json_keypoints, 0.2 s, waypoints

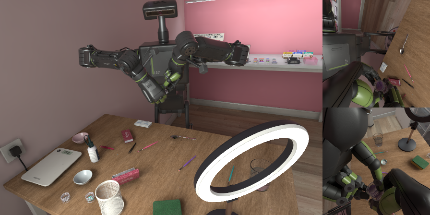R 439 18 284, -67 16 -72, 65 61 -46, 3, tips 15 28 123, 18 46 122, 7 46 61, -10 44 56, -22 42 50. L 445 29 327, 9 -68 -73, 89 -27 37, 21, tips 14 -30 124, 24 -68 125, 5 -63 124, -10 -43 56, -22 -42 51. Base. Camera 1202 111 621, -89 -12 -45, -10 99 -8
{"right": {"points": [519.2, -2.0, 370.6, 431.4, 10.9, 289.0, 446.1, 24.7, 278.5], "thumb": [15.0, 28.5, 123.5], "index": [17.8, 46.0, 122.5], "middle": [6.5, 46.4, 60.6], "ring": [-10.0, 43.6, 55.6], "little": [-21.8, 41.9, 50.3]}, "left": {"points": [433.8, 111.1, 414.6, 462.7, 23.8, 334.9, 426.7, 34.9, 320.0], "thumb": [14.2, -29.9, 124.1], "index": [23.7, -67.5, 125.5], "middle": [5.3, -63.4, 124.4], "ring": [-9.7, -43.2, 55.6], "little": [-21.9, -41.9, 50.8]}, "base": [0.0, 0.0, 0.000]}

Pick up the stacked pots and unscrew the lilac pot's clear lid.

{"right": {"points": [519.5, -1.3, 371.1, 432.8, 12.7, 288.7, 445.8, 24.9, 279.6], "thumb": [16.9, 61.4, 111.0], "index": [23.4, 20.5, 106.7], "middle": [6.9, 45.4, 62.2], "ring": [-10.1, 43.2, 55.9], "little": [-22.2, 41.9, 50.1]}, "left": {"points": [435.9, 111.6, 414.1, 459.9, 31.1, 327.5, 434.4, 29.2, 326.0], "thumb": [21.4, -64.1, 108.9], "index": [21.1, -48.6, 119.2], "middle": [5.3, -49.8, 118.2], "ring": [-9.8, -43.4, 55.4], "little": [-21.2, -41.1, 50.7]}, "base": [0.1, 0.0, 0.000]}
